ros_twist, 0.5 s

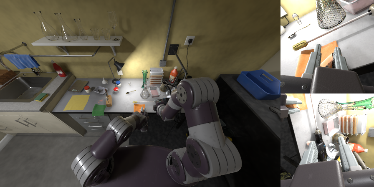R 457 -127 1077, 78 12 -61, 61 9 79, 44. L 558 -35 843, 98 0 -21, -13 -81 -57, 26. Base. Head 0 48. Camera 21 -1 1685, 67 0 -74, 0 -100 0

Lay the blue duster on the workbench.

right_twist: {linear: {x: 0.000, y: -0.001, z: 0.000}, angular: {x: 0.00, y: 0.00, z: 0.00}}
right_gripper: {position: 0.044}
left_twist: {linear: {x: -0.010, y: -0.047, z: 0.029}, angular: {x: -0.40, y: 0.09, z: 0.07}}
left_gripper: {position: 0.029}
cmd_vel: {linear: {x: 0.000, y: 0.000}, angular: {z: 0.000}}
head: {pan: 0.00, tilt: 0.00}
